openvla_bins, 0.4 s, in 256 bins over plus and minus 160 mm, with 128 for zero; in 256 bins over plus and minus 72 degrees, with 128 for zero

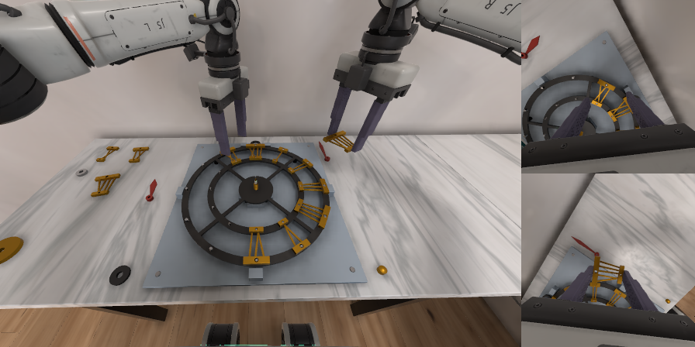R 206 -88 426, 1 69 72, 48 63 -61, 67. L -73 -91 476, 0 69 72, 39 -66 64, 82. Base. Head 0 46. Camera 356, 0 -70 -72

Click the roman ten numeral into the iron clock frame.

59 152 104 129 99 98 114 44 124 133 128 122 122 164 128 128 128 128 128
